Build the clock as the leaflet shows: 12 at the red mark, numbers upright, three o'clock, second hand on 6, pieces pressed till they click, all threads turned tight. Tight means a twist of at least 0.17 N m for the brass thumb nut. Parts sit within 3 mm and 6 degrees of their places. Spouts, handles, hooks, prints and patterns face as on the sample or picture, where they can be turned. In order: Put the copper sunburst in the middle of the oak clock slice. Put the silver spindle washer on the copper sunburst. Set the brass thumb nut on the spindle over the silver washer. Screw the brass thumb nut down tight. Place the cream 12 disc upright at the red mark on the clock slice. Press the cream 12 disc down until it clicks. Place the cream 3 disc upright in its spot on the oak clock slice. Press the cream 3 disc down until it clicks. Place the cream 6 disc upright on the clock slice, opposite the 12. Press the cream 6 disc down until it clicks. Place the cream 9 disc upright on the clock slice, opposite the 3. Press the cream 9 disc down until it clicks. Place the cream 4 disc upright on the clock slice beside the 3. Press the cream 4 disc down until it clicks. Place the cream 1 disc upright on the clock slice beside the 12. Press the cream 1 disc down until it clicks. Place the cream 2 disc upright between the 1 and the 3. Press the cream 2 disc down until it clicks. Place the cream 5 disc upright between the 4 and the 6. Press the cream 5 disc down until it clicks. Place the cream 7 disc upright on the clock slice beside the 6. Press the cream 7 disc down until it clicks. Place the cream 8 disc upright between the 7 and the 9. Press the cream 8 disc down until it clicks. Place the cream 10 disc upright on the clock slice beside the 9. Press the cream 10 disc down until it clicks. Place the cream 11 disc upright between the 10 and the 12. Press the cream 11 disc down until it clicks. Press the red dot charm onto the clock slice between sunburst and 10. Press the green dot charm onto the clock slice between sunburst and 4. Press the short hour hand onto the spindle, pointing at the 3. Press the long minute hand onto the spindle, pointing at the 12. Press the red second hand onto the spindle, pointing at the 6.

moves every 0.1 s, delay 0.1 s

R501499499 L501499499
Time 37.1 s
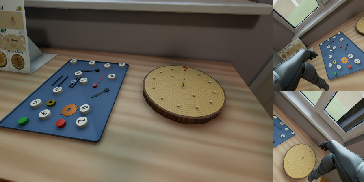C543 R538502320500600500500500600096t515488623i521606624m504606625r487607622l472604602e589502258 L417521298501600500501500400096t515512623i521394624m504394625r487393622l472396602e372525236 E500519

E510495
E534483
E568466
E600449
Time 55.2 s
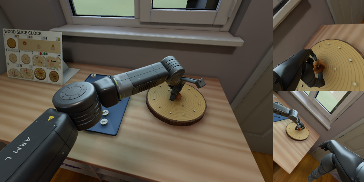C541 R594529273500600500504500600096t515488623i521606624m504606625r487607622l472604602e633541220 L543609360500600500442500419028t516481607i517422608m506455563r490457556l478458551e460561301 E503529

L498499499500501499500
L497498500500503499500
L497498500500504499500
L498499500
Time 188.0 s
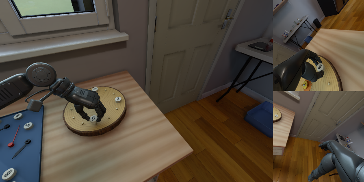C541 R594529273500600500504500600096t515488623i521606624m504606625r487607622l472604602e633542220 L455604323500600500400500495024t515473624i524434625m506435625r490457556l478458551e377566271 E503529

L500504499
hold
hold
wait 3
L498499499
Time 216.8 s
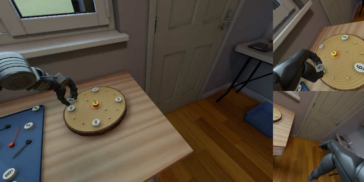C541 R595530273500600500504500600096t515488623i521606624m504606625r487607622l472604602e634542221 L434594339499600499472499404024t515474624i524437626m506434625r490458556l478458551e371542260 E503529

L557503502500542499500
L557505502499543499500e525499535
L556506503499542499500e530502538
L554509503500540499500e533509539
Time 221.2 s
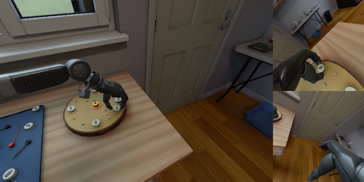C541 R595530273500600500504500600096t515488623i521606624m504606625r487607622l472604602e633542220 L474606342500600500404500472034t514479624i525430626m506429625r490458557l478459552e392550286 E503529

L498495500t501487500i499507499m500511500r500501507
L499497499t500495500i500504500m500505500
Lt500496500i500502500m500503500
Lt500498499m500502499
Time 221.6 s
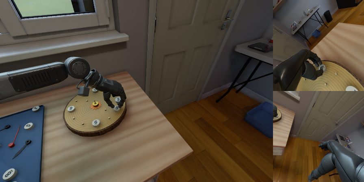C541 R595530273500600500504500600096t515488623i521606624m504606625r487607622l472604602e633542220 L473604342500600500404500472014t515468624i524439625m506439625r490460566l479461559e392549286 E503529

Lt500499500m500501500
L500500499t500497499i500501499m500502499
L499501499t501493498i499504499m500503499r500500498l500500499
L499502499t500499500i500500501m500501500r500499500l500501500
L499503499t500497499i500501500m500501499r500500499l500500499
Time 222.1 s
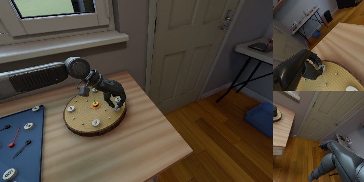C541 R595530273500600500504500600096t515488623i521606624m504606625r487607622l472604602e633542220 L473604342500600500404500472005t516462623i523443624m506443624r490460565l479461559e392550286 E503529

L499505499t499504502i501498501m500498501r500500501l500500501
L499506499e501499501
L499506499t500503501
L499508499500500501500
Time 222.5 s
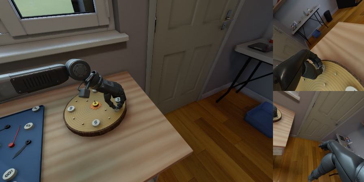C541 R595530273500600501504500600096t515488623i521606624m504606625r487607622l472604602e633542221 L473606342501600500404501472006t515463624i524442625m506442625r490460566l478461560e392549286 E503529

L499510499t500504500
L498513499t500504501i500497500
L498513499
Li500496501
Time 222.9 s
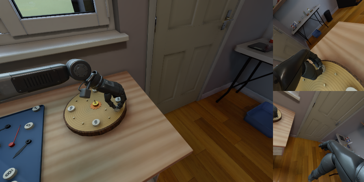C541 R594530274500600501504499600096t515488623i521606624m504606625r487607622l472604602e633542221 L474606342500600501404501472007t515464623i524443625m506442625r490460566l478461560e392549287 E503529

Lt500504502m500499501
Lm500498501
Lt500505502i501497502
L498510499i501497501
L498504499m501498500
L497500499t500512501i501490501m501493500
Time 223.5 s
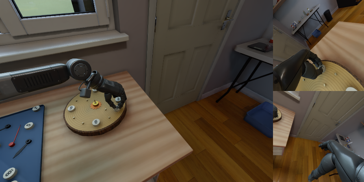C541 R595530273500600501504499600096t515488623i521606624m504606625r487607622l472604602e633542221 L474606342500600500404500472008t515464624i523442625m506441625r490460566l478461560e392549287 E503529

L498496499t500519501i501483501m501486500
L498494499t500522500i500484500m500486500
Lt500508499i499493499
L499496499t500500499i499500499m499497500
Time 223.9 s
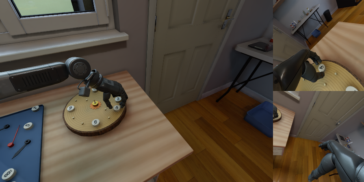C541 R595529273500600500504500600096t515488623i521606624m504606625r487607622l472604602e633542220 L473604341500600499404499472038t515480625i524427626m507429625r490460566l478461560e392548286 E503529

L499497499m499501500
Lt500497500
Lm500501500
hold
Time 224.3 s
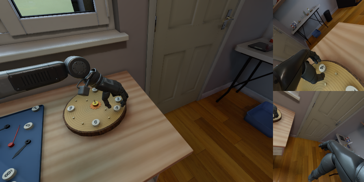C541 R594530273500600501504499600096t515488623i521606624m504606625r487607622l472604602e633542220 L473604342500600500404500472038t515480624i523427625m506427625r490460566l478461560e392548286 E503529

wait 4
L499497499
L498494499501499499500
L492489500501497499500
L483484501501495500500
L467481502500491500500e481491482
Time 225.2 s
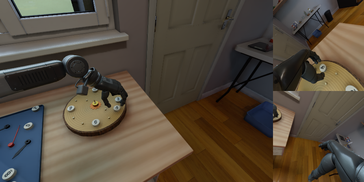C541 R595530273500600500504500600096t515488623i521606624m504606625r487607622l472604602e633542220 L471601342500600500405500469038t515480624i523427625m506427625r490460566l478461560e389547284 E503529

L453482502500486500500e474491474
L440486502500482500500e468496466
L433489503500480500500e469501465
L429493504500479500500e471505464
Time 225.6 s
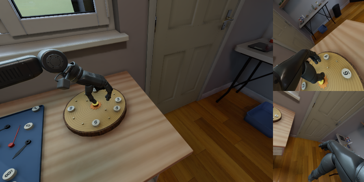C541 R595530274500600501504499600096t515488623i521606624m504606625r487607622l472604602e633542221 L451595343500600501413501450038t515480624i523427625m506427625r490460566l478461560e378546271 E503529

L429497504499478500500e474506464
L428498504500478500500e479504467
L429501504500479500500
L428503504500478501500
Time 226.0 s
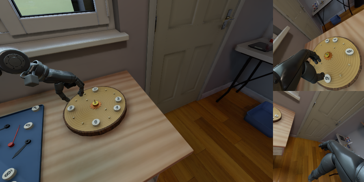C541 R595529273500600500504500600096t515488623i521606624m504606625r487607622l472604602e634542220 L426593344501600500430501428038t515480624i523427625m506427625r490460566l478461560e370547260 E503529

L430507504500478501500
L430510504500479501500
L433514504500480500500
L440520503500482500500
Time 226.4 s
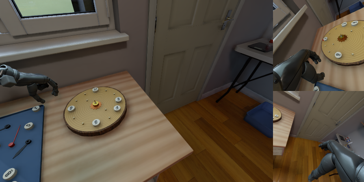C541 R595530273500600500504500600096t515488623i521606624m504606625r487607622l472604602e634542221 L396596346500600501455501411038t515480624i523427625m506427625r490460566l478461560e365551250 E503529

L450524503500484501500e497504493
L467525502500490501500
L483522501501495501500
L494516500
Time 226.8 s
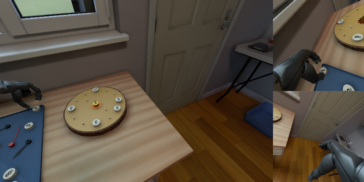C541 R595530273500600501504499600096t515488623i521606624m504606625r487607622l472604602e634542221 L375606347500600500476500403038t515480624i523427625m506427625r490460566l478461560e364554247 E503529

L499508499500499500500
L501501500
hold
hold
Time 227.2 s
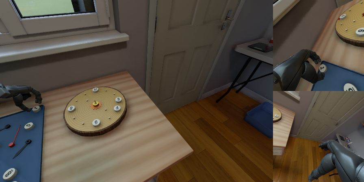C541 R595530274500600501504499600096t515488623i521606624m504606625r487607622l472604602e634542221 L374610347500600500478501403038t515480624i523427625m506427625r490460566l478461560e364555247 E503529

hold
hold
hold
L502499500
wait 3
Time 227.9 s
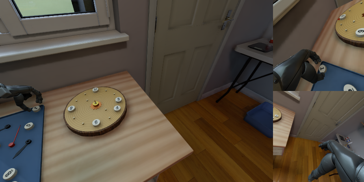C541 R595530274500600501504500600096t515488623i521606624m504606625r487607622l472604602e634542221 L374611348500600500478500403038t515480624i523427625m506427625r490460566l478461560e364555247 E503529

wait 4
L500500499
L500503499
L500505499
L500506499
L500505499500500501500t500497500i500502500m500503500
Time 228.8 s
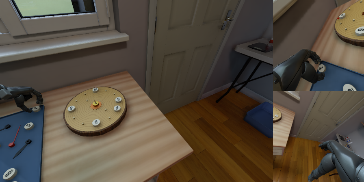C541 R595530274500600501504500600096t515488623i521606624m504606625r487607622l472604602e634542221 L374612347500600500478500403038t515480624i523427625m506427625r490460566l478461560e364555247 E503529

L500503499t500495500i500504500m500505500
Li500504500m500505500
L500500500t500495500i500504500m500501500
Lt500496500i500504500m500500499
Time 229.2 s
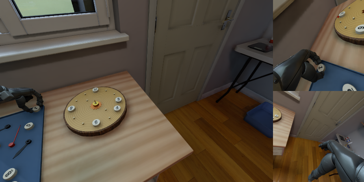C541 R595530274500600501504500600096t515488623i521606624m504606625r487607622l472604602e634542221 L374614347499600500478500403029t515475624i523431625m506430626r490460566l478461560e364555247 E503529

Lt500496500i500504500m500499500
Lt499500500i500504500
Lt500497499i500501500m500501500
Lt500494498i500502499m500503499r500500497l501500498
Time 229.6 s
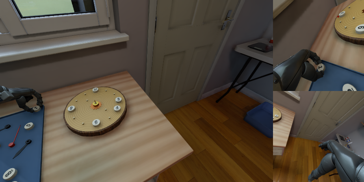C541 R595530274500600501504499600096t515488623i521606624m504606625r487607622l472604602e634542221 L374614347499600500478500403027t515474625i524434626m506429625r490460566l478461560e364555247 E503529

L500499499i500501499
Li500503499m500504499r500500497l501500497
Lt500497500i499502500r500500497l500500497
Li499503500m500503499
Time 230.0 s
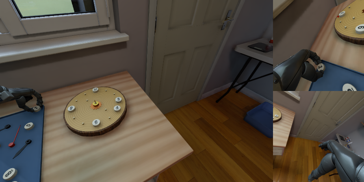C541 R595530274500600500504500600096t515488623i521606624m504606625r487607622l472604602e634542221 L374614347499600500478500403025t515471624i524433625m506430625r490460563l479461557e364555247 E503529

Lr500499498l500499498
Lt501497499
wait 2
L500499498
L499498496
L498498493
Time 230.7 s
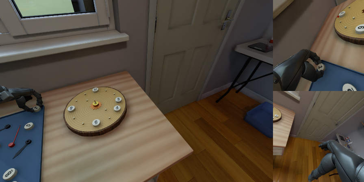C541 R595530274500600500504500600096t515488623i521606624m504606625r487607622l472604602e634542220 L374614347499600500478500403026t516472624i523433626m506429625r490459561l479460555e364555247 E503529

L498499489t500497500m500505499
L497499487i500502499m500502500
L496499487
L496499489t500497499
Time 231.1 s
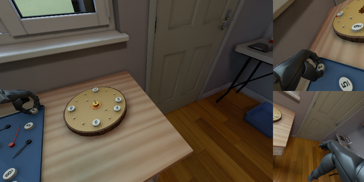C541 R595530274500600501504499600096t515488623i521606624m504606625r487607622l472604602e634542221 L372614343499600500478500403023t515470624i523433625m506432625r490459561l479460555e363556242 E503529

L498499492m500501500
L499499495
Lt500499500i500501500
L500499499t500501500i500499500m500499500
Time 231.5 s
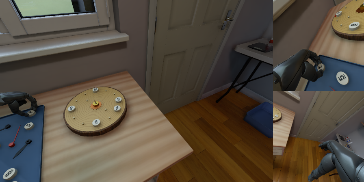C541 R595530274500600501504499600096t515488623i521606624m504606625r487607622l472604602e634542221 L372613340499600500478500403021t515469624i524434625m506433625r490459561l479460555e362557240 E503529

L500498500t500502500
Lt500503500i500498500m500497500
L500497500t500503500i500497500m500497500
L501496499t500507501i500494500m500495500r500500502l500500502
L501496499t500507500m500497500l500501503
Lt500506500r500500503
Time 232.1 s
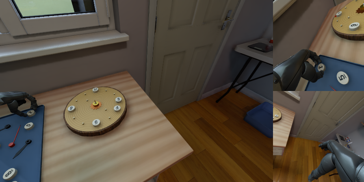C541 R595530274500600501504500600096t515488623i521606624m504606625r487607622l472604602e634542221 L372613340499600500478500403029t515474624i524430625m506429625r490459561l479460555e362557240 E503529

Lt500503500l501501503
L500499500r500500502l500500502
Lr500500502
Ll500500501
L500498500r500501501
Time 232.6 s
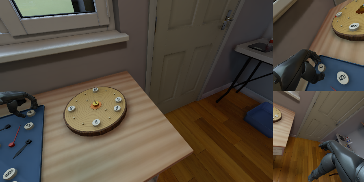C541 R595530274500600501504499600096t515488623i521606624m504606625r487607622l472604602e634542221 L372612340499600500478500403038t515480624i524427625m506427625r490459565l478461559e362557240 E503529

L500496500500501500500
L501493500500505500500
L501492499500510500500
L500493499500518500500
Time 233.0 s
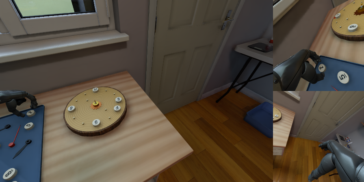C541 R595530274500600501504499600096t515488623i521606624m504606625r487607622l472604602e634542221 L372611340499600500473500404038t515480624i524427625m506427625r490460566l478461560e362556240 E503529

L500496499500526500500
L500497500500532500500
L500498500500535500500e508495528
L500498500500535500500
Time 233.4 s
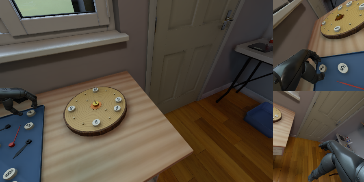C541 R595530273500600501504499600096t515488623i521606624m504606625r487607622l472604602e634542221 L372609340500600500439500420038t515480624i524427625m506427625r490460566l478461560e363556245 E503529

L500498500500532500500
L501499500500524500500
L501501499500517500500
L500502499
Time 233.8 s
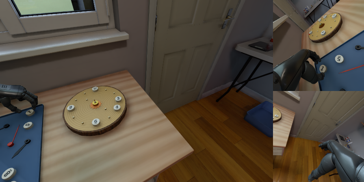C541 R595529273500600501504499600096t515488623i521606624m504606625r487607622l472604602e634541220 L372609339500600500412500453038t515480624i524427625m506427625r490460566l478461560e369554258 E503529

L500502499500503500500
hold
hold
hold
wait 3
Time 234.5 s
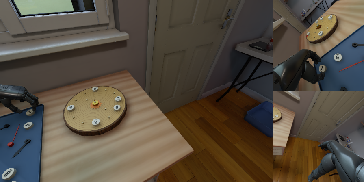C541 R595529273500600500504500600096t515488623i521606624m504606625r487607622l472604602e634541220 L372609339500600500411500455038t515480624i524427625m506427625r490460566l478461560e369555259 E503529

L500501500
L500503500
L500507500
L500509500t500498500i500502500m500502500
L500508500t500495500i500504500m500504500
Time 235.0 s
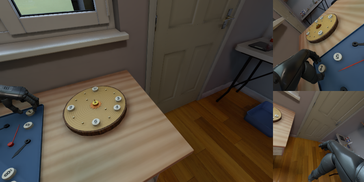C541 R595529273500600500504500600096t515488623i521606624m504606625r487607622l472604602e634541220 L372611340500600500411500455038t515480624i524427625m506427625r490460566l478461560e369555259 E503529

L500505500m500504500
Lt500496500i500504500m500504500
Lt500497500i500504500m500504500
Lt500497500i500504500m500504500
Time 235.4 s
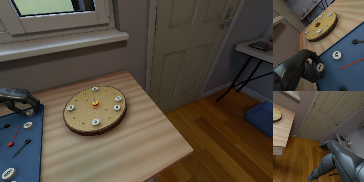C541 R595529273500600500504500600096t515488623i521606624m504606625r487607622l472604602e634541220 L372614340500600500411500455028t515475624i524431625m506432625r490460566l478461560e369556260 E503529

Lt500501500i500504500m500505500
Lt500499500i499500500m500501500
Lt500493498i500501499m500502499r500500499l500500499
Lt501486497i500503499m500503498r500500497l501500497
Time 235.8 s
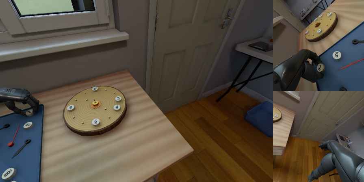C541 R595529273500600500504500600096t515488623i521606624m504606625r487607622l472604602e634541220 L372614340500600500411500455027t515476625i524434625m506435626r490460566l478461560e369556260 E503529

Lt501486497i500505499m500505498
Li499506499m500506498r500500497l501499497
L501498499m500507498r500500497l501499497
L501496499
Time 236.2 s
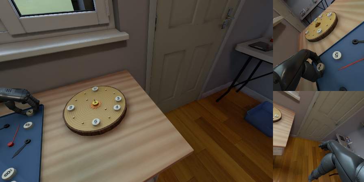C541 R595529273500600500504500600096t515488623i521606624m504606625r487607622l472604602e634541220 L372614340500600500411500455024t515472624i524433625m506434625r490460563l479461557e369556260 E503529

L501490499500499500500r500500497l500500498
L501482499
L509475503500493500500r500499497l500500498
L523471509500482500500e494487486
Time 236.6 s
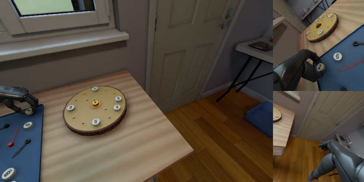C541 R595529273500600500504500600096t515488623i521606624m504606625r487607622l472604602e634541220 L372609340500600500411500454024t515473624i524433625m506434625r491460559l479460554e369554258 E503529

L535472513500471501500
L541478515500466501500r499499499l500499499
L544485516500464500500
L544489517500465499500
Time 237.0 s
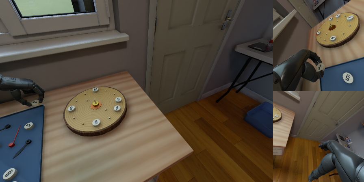C541 R595530273500600500504500600096t515488623i521606624m504606625r487607622l472604602e634542221 L384601346499600500432499427024t515473624i524433625m506434625r490459557l479460552e367552253 E503529

L542491516500466499500r500499499l500499499
L541492516501466500500e509484516
L540494516501466500500e514482522
L541494516501466500500e520487530
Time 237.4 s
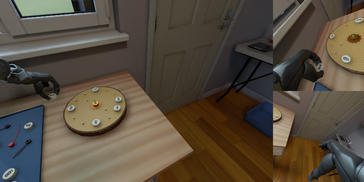C541 R595530273500600500504500600096t515488623i521606624m504606625r487607622l472604602e634542220 L401598352499600499474499403024t515473624i524433625m506434625r490458556l478458551e369547256 E503529

L545497518500462500500e528494541
L550498520500458499500
L553499521501456499500
L552499521501457500500
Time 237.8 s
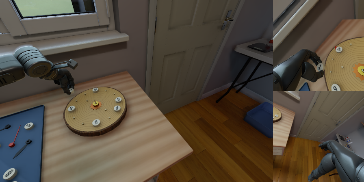C541 R595530274500600500504500600096t515488623i521606624m504606625r487607622l472604602e634542221 L420597360500600499526499403024t515473624i524433625m506434625r490458556l478458551e380543273 E503529

L552502521500456501500e575492553
L550504520500457500500e581499547
L546507518501461500500e580507537
L541510515501467500500
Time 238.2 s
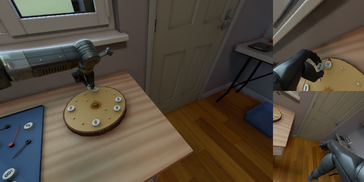C541 R595530273500600500504500600096t515488623i521606624m504606625r487607622l472604602e633542220 L441598369500600499577499436024t515473624i524433625m506434625r490458556l478458551e408539294 E503529

L528513510500477500500
L515516505500487500500
L504512501501494500500
L500507500
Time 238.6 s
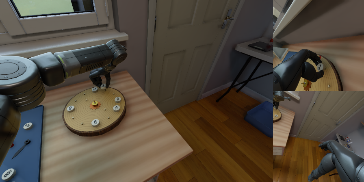C541 R594530273500600500504500600096t515488623i521606624m504606625r487607622l472604602e633542220 L453603374500600499595500467024t515473624i524433625m506434625r490458556l478458551e431545302 E503529

hold
hold
hold
hold
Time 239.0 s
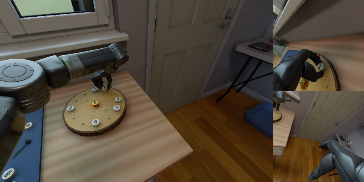C541 R594529273500600501504499600096t515488623i521606624m504606625r487607622l472604602e633542220 L454605374500600500595500469024t515473624i524433625m506434625r490458556l478458551e432547302 E503529

hold
L498499499
hold
hold
hold
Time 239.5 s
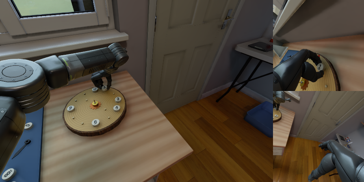C541 R594530273500600500504500600096t515488623i521606624m504606625r487607622l472604602e633542220 L453605374500600500595500469024t515473624i524433625m506434625r490458556l478458551e432547302 E503529

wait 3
L500500498500498500500
L501502498500496500500
L502504498
L500505499
L499504499
